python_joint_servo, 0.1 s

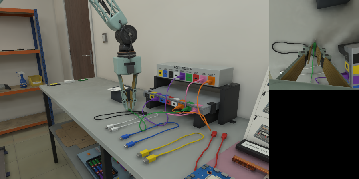R joints 14 38 106 0 36 -85, 757 -179 39, 0 0 -100, 95 -31 0, 18. Torso joints 22. Camera 268 -917 343, 56 79 -25, 81 -59 -4
arm.servo_j([0.241, 0.669, 1.848, 0.000, 0.627, -1.492])
arm.gripper.move(0.018)
torso.move(0.022)

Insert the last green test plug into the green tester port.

arm.servo_j([0.241, 0.678, 1.848, 0.000, 0.618, -1.477])
